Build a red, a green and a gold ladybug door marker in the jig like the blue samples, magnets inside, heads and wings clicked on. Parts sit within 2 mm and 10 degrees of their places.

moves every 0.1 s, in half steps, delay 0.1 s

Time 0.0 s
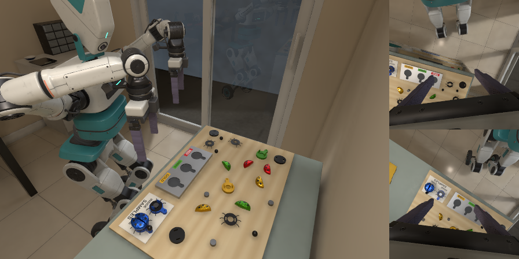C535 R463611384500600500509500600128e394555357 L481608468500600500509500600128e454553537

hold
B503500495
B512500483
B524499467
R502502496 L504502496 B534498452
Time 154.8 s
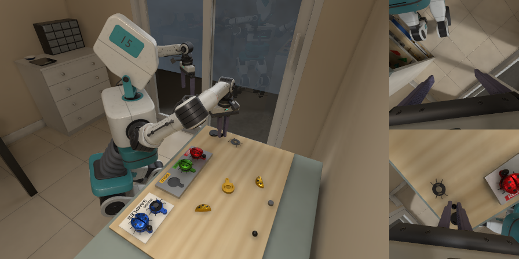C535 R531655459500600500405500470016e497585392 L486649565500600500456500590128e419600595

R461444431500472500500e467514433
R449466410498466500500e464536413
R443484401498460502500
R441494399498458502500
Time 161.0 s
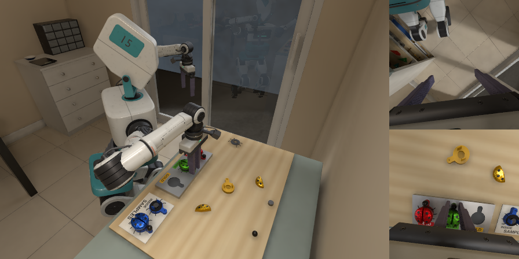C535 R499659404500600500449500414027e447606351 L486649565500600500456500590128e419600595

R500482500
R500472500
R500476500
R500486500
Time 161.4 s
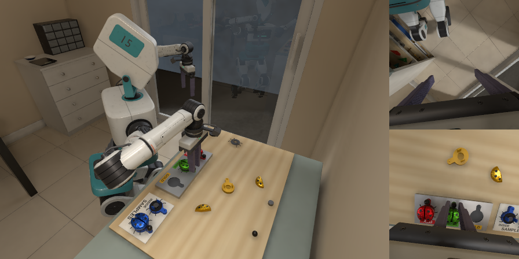C535 R499655404500600500449500414027e448604352 L486649565500600500456500590128e419600595

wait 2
R500500500500500500473
hold
R500502500
hold
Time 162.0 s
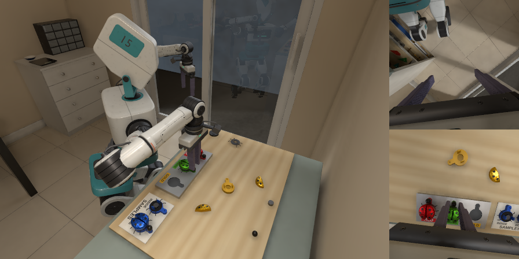C535 R499654404500600500449500414027e448604352 L486649565500600500456500590128e419600595

hold
hold
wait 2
R500502500
R500504500
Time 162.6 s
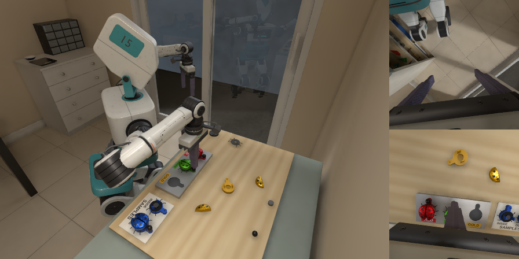C535 R499654404500600500449500414000e448604352 L486649565500600500456500590128e419600595

R500506500
R500508500
R500510500
hold
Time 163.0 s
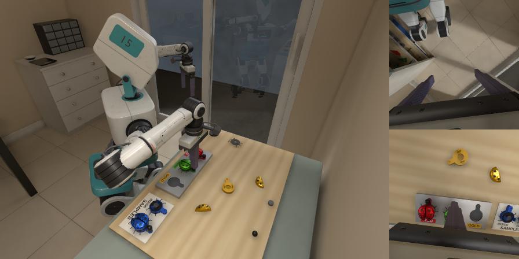C535 R499656404500600500449500414000e447605352 L486649565500600500456500590128e419600595

hold
R500502500
hold
R500508500
R500516500
R500522500
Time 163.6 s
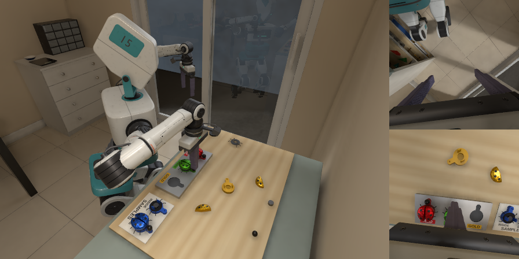C535 R499656404501600500449500414000e447605352 L485649565500600500456500590128e419600595

R500528500
hold
R500526500
R500516500
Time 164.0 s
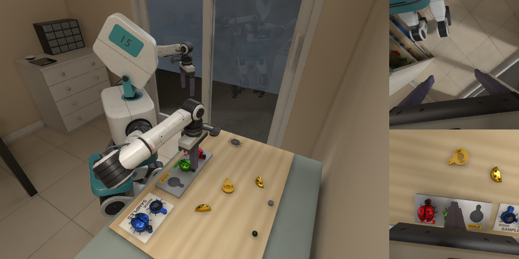C535 R499656404501600500449501414000e447605352 L485649565500600500456500590128e419600595

R500506500
R500504500
hold
R500504500
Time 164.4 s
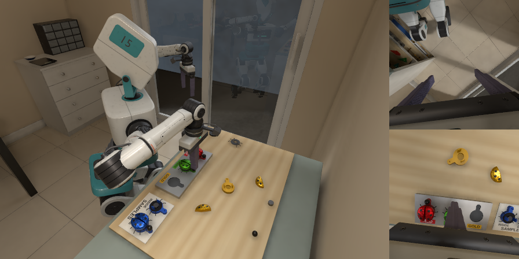C535 R499656404500600500449500414000e447605352 L486649565500600500456500590128e419600595

hold
hold
R500486500
R500470500e495480510
Re489476511
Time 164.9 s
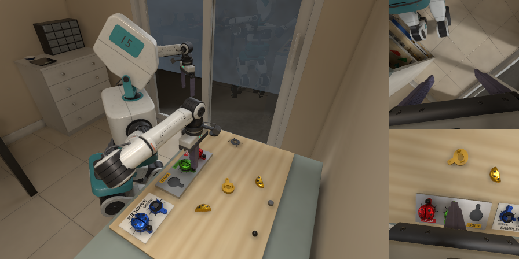C535 R499653404500600500449500414000e447603353 L486649565500600500456500590128e419600595

R500500500500500500527e487482509
R500510500
R500510500
hold
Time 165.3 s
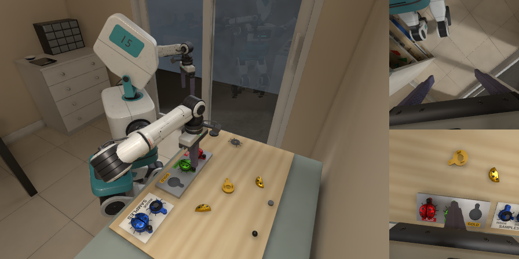C535 R499654404500600500449500414000e445601354 L486649565500600500456500590128e419600595

hold
hold
hold
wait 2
R500514500
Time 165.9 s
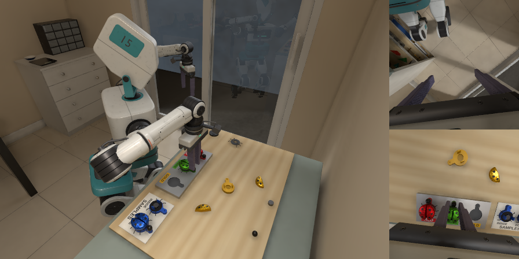C535 R499654404500600500449500414027e445601354 L486649565500600500456500590128e419600595

R500524500
R500524500
R500520500
hold
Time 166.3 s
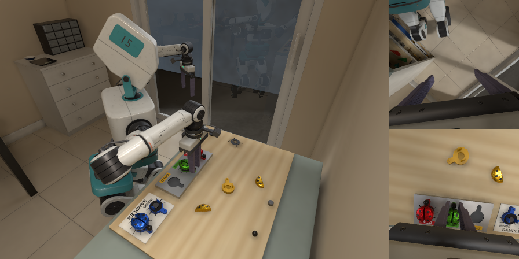C535 R499659404500600500449500414027e445602353 L486649565500600500456500590128e419600595

R500504500500500500473
hold
R500502500
hold
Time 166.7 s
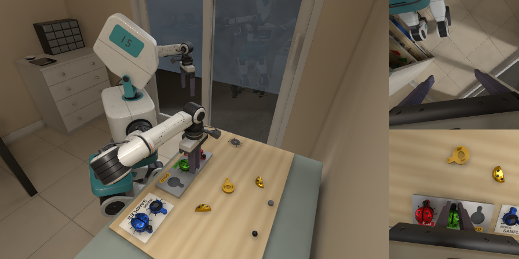C535 R499659404500600500449500414016e445602353 L486649565500600500456500590128e419600595

hold
hold
hold
R500500500
R500496500
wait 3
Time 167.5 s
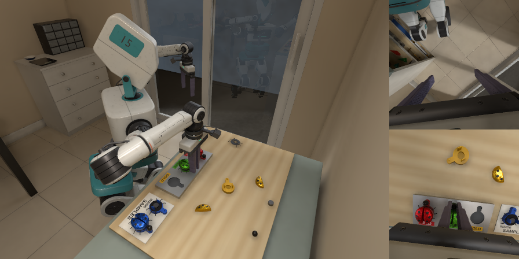C535 R499659404500600500449500414016e445602353 L486649565500600500456500590128e419600595

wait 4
R500502500
R500504500500500500511
R500506500
hold
hold
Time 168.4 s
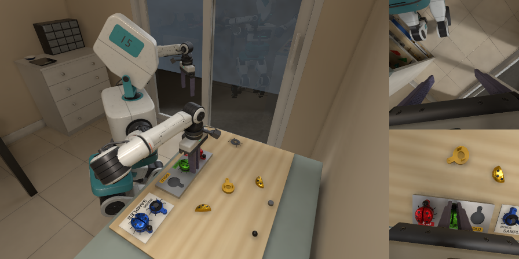C535 R499659404500600500449500414016e445602353 L486649565500600500456500590128e419600595

hold
hold
R500498500
R500496500
R500492500
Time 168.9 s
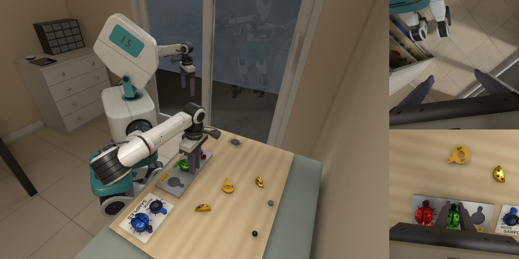C535 R499659404500600500449500414027e445602353 L486649565500600500456500590128e419600595

R500480500
R500472500
R500476500
R500488500
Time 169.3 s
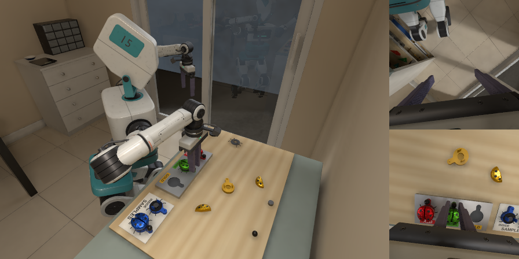C535 R499655404500600500449500414027e445601354 L486649565500600500456500590128e419600595

R500496500
hold
hold
R500500500500500500473
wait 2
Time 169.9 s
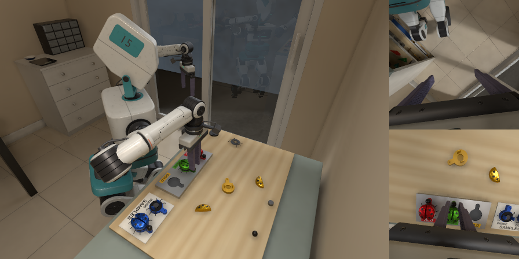C535 R499654404500600500449500414027e445601354 L486649565500600500456500590128e419600595

hold
hold
hold
hold
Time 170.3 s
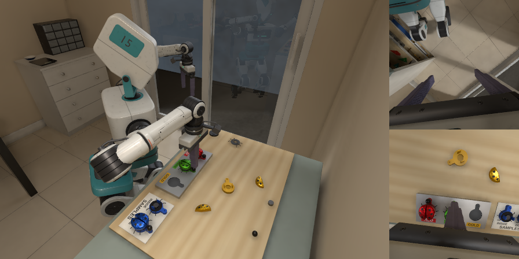C535 R499654404500600500449500414000e445601354 L486649565500600500456500590128e419600595

R500502500
R500504500
R500504500
R500504500
R500508500
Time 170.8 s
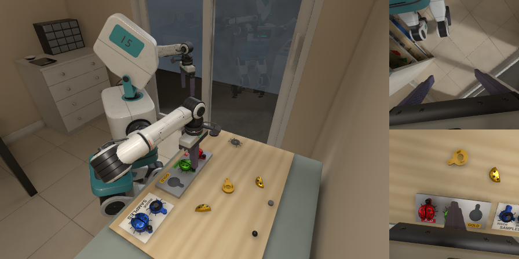C535 R499655404500600500449500414000e445601354 L486649565500600500456500590128e419600595

R500510500
R500508500
hold
R500502500
hold
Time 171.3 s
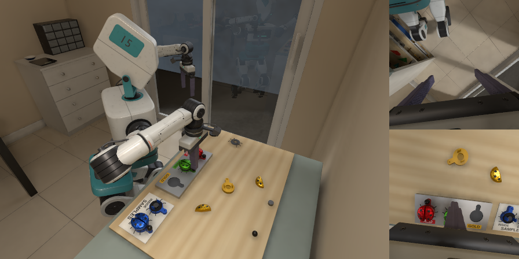C535 R499656404500600500449500414000e445602353 L486649565500600500456500590128e419600595

R500504500
R500512500
R500522500
R500530500
R500536500
R500538500
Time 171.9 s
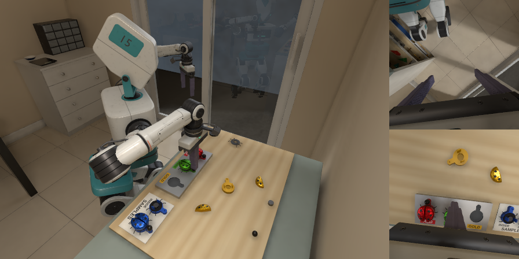C535 R499656404502600500449501414000e445602353 L485649565500600500456500590128e419600595

R500534500
R500520500
R500506500
R500504500
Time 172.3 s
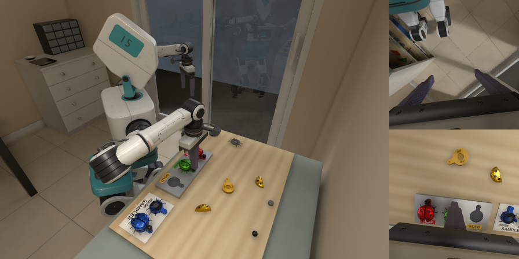C535 R499656404500600500449500414000e445602353 L485649565500600500456500590128e419600595

hold
hold
hold
hold
R500516500
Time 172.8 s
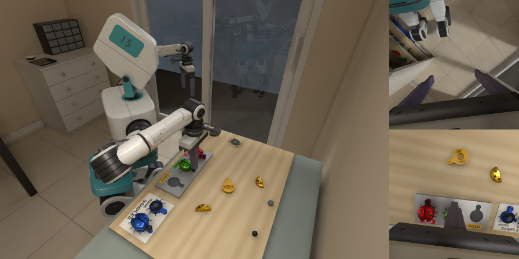C535 R499656404500600500449500414000e445602353 L486649565500600500456500590128e419600595

R500528500
R500538500
R500546500
R498548500
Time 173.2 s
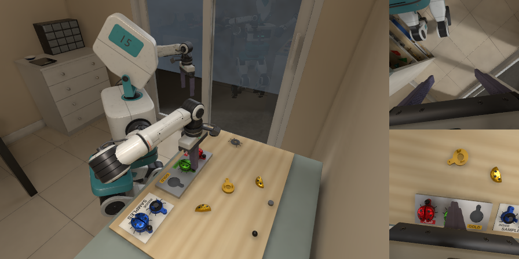C535 R499656404502600500449501414000e445602353 L485649565500600500456500590128e419600595

R498544500
R498526500
R500508500
R500504500
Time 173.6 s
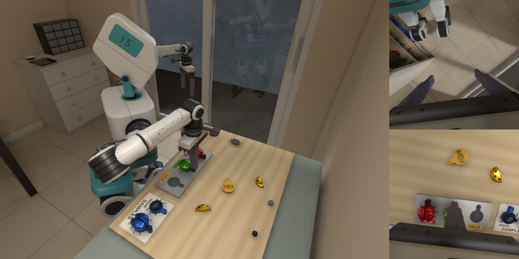C535 R499656404501600500449500414000e445602353 L485649565500600500456500590128e419600595

hold
hold
hold
hold
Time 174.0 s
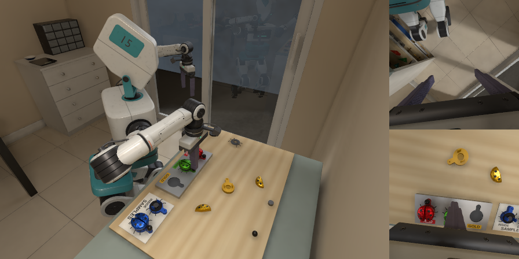C535 R499656404500600500449500414000e445601353 L486649565500600500456500590128e419600595

R500486500
R500470500
hold
R500500500500500500527
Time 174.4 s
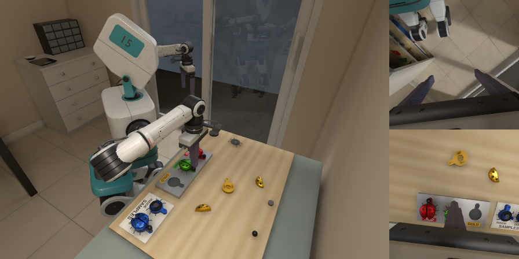C535 R499652404500600500449500414000e445600354 L486649565500600500456500590128e419600595

R500510500
R500510500
R500508500
hold
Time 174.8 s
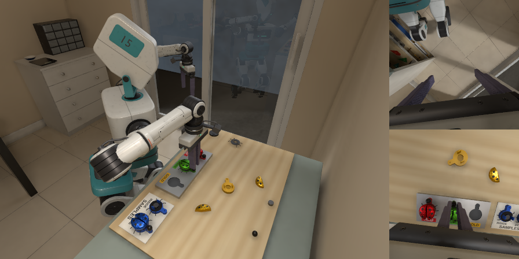C535 R499654404500600500449500414027e445601354 L486649565500600500456500590128e419600595

R500500500
hold
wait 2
R500514500
R500526500
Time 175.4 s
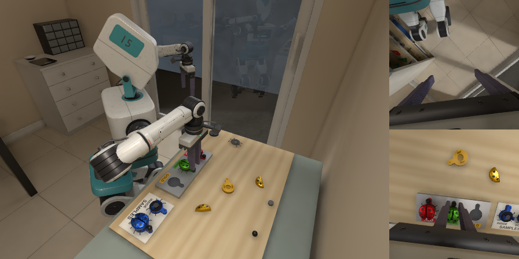C535 R499655404500600500449500414027e445601354 L486649565500600500456500590128e419600595

R500526500
R500518500
R500510500
R500504500500500500473
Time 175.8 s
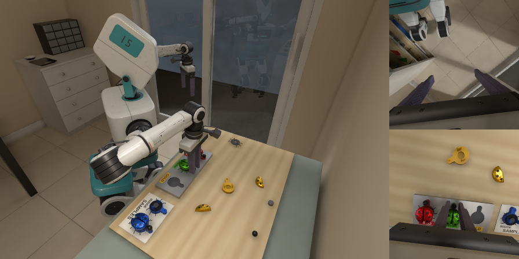C535 R499659404500600500449500414027e445602353 L486649565500600500456500590128e419600595

R500502500
hold
hold
hold
hold
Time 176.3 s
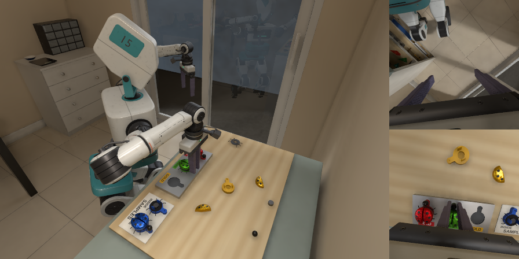C535 R499659404500600500449500414016e445602353 L486649565500600500456500590128e419600595

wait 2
R500498500
R500496500
hold
R500498500
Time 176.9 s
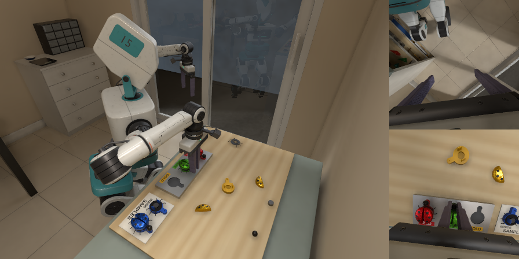C535 R499659404500600500449500414016e445602353 L486649565500600500456500590128e419600595

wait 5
R500502500
R500506500500500500511
hold
R500504500
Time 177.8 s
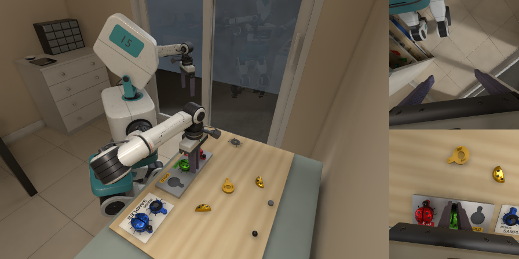C535 R499659404500600500449500414016e445602353 L486649565500600500456500590128e419600595

hold
hold
R500498500
hold
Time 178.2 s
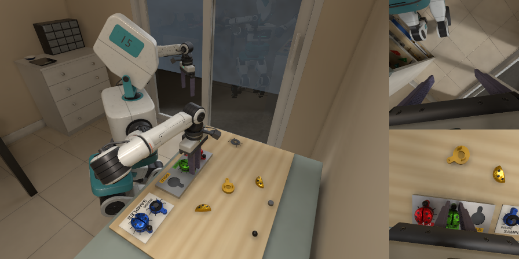C535 R499660404500600500449500414027e445602353 L486649565500600500456500590128e419600595

R500496500
R500492500
R500478500
R502462498500496500500
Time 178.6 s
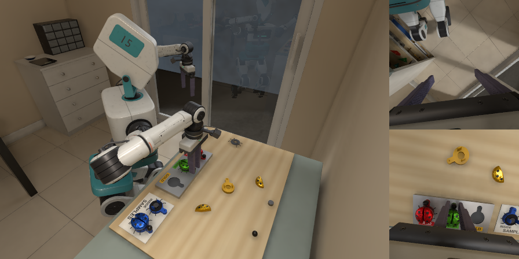C535 R499657404500600500449500414027e445602353 L486649565500600500456500590128e419600595

R517452491500478500500
R531452482500458500539e521488508
R546466475500442502500e519478511
R552482470500432500500e521482512
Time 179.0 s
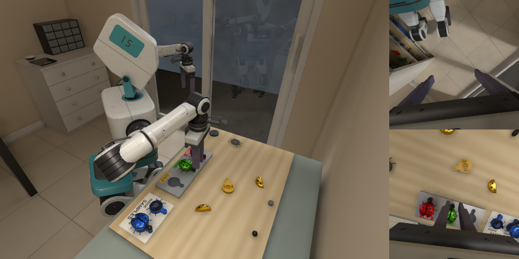C535 R506648400500600500475500403027e449599355 L486649565500600500456500590128e419600595

R552494470500430500500e519482511
R550496470500430500500e521486510
R550498472500428498500e523492508
R550502472500428498500e524494506
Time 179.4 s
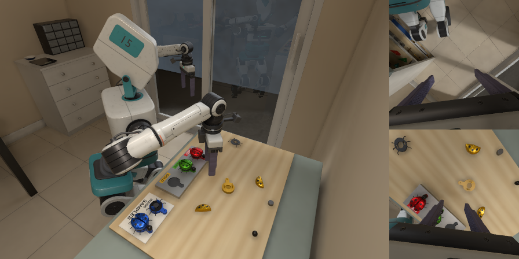C535 R517646394499600500528501404066e454596357 L486649565500600500456500590128e419600595

R550506472500428498500e530498504
R552510470498430498500e536512499
R548518474498438498500e532510500
R540522477500450500500e524506502
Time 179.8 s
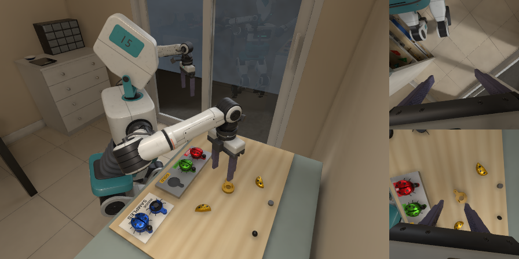C535 R528649388500600500571500430066e461597357 L486649565500600500456500590128e419600595

R527526484500464500500
R517528491500474498500
R506522496498486498500
R500512500
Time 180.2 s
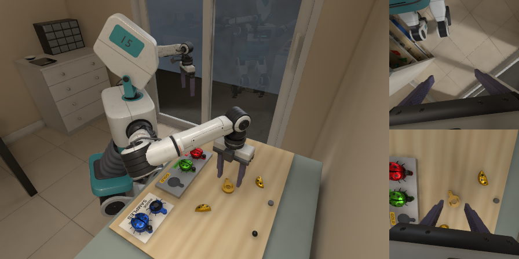C535 R532654385500600500584500446066e464600356 L486649565500600500456500590128e419600595

R500506500500500500500
hold
hold
hold
R500518500500498500500
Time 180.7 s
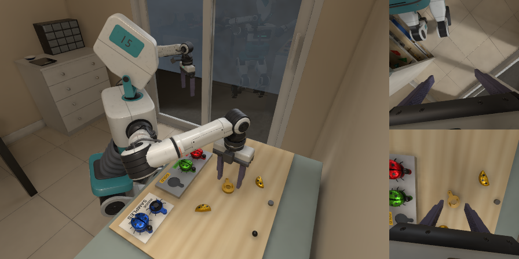C535 R532655385500600500584500446066e464601356 L486649565500600500456500590128e419600595

R500536500
R500540500
R500532500500500500460
R498520500500500500460
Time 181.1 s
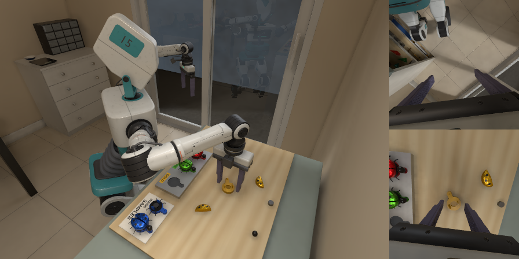C535 R532662385500600500585500447066e464603355 L486649565500600500456500590128e419600595

R500508500500500500460
hold
R500500500500500500460
R500500500500500500490
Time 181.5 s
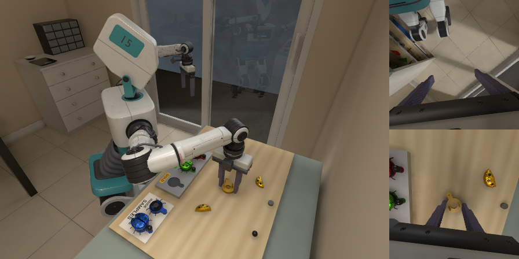C535 R532664385500600500585500447046e464603355 L486649565500600500456500590128e419600595

R500500500500500500490
R500500500500500500490
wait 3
R500476500
R498452500500506500500
R482440501500526500500
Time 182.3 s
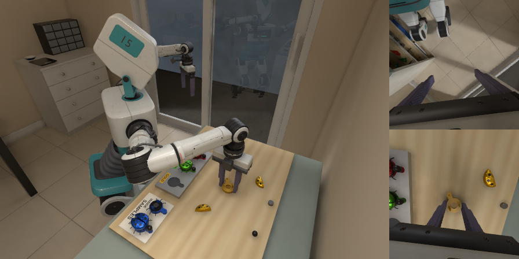C535 R532660385500600500584500446046e464602355 L486649565500600500456500590128e419600595

R466440503500546500500
R450450504500562500500
R437466505500570500500
R433482505500572500500
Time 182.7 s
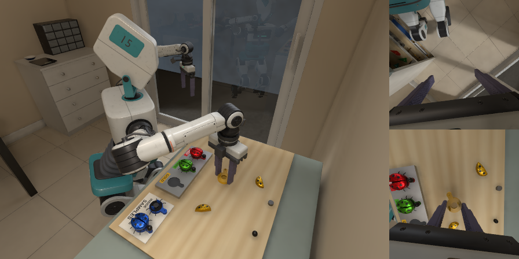C535 R523649386500600500559500419046e453594358 L486649565500600500456500590128e419600595

R435490507500574502500e433478513
R437494507502574502500e444500502
R439496506502574502500e450518492
R440500504500576502500e459532483
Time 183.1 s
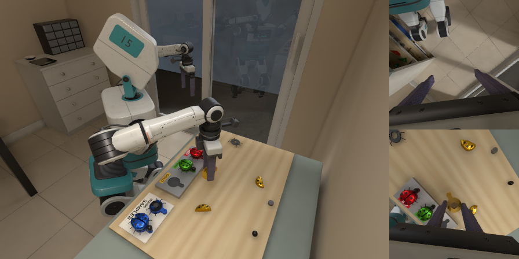C535 R509646387501600500507500400046e439593359 L486649565500600500456500590128e419600595

R439502506500576502500e461536483
R439502506500574500500e457532489
R435504505500574502500e455534491
R431510507500574502500e455542491
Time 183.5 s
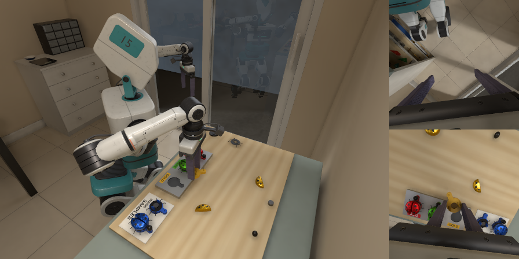C535 R496647388501600500452500412046e429601356 L486649565500600500456500590128e419600595

R431516507500572502500e455548491
R439526506500562502500e459548491
R452538502500548502500e469552490
R472540502500530502500e487548487
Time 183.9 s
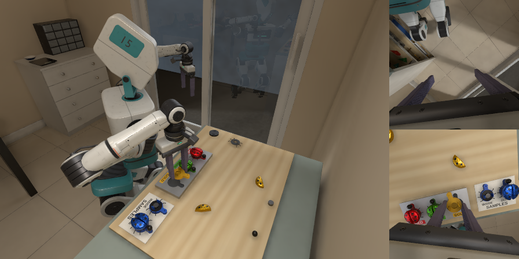C535 R482652390501600500416500445046e420612354 L486649565500600500456500590128e419600595

R490534501500514500500e497536490
R500522500e500516496
R502512500e498504500
R502506500
